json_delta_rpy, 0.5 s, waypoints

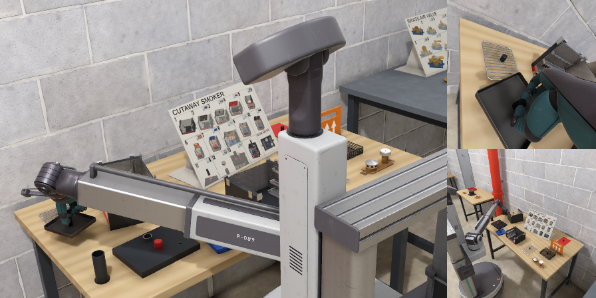R 728 417 60, -2 2 -100, 76 -65 -3, 0, tips 18 34 104, 19 60 105, 7 32 71, -8 28 66, -17 31 57. Base. Camera -797 844 959, 76 -50 -41, -57 -82 -6

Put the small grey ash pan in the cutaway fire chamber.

{"arm": {"position": {"x": -3.8, "y": 16.6, "z": 20.3}, "rotation": {"roll": 0.2, "pitch": -0.2, "yaw": 22.1}, "thumb": {"thumb_x": 0.0, "thumb_y": 5.0, "thumb_z": -3.7}, "index": {"index_x": 1.5, "index_y": -8.9, "index_z": -5.0}, "middle": {"middle_x": 0.0, "middle_y": 0.9, "middle_z": -1.7}, "ring": {"ring_x": 0.0, "ring_y": 1.0, "ring_z": -2.8}, "little": {"little_x": 0.8, "little_y": 0.0, "little_z": 1.1}}, "base": {"forward": 0.1, "left": 0.3, "turn_left": 0.0}}
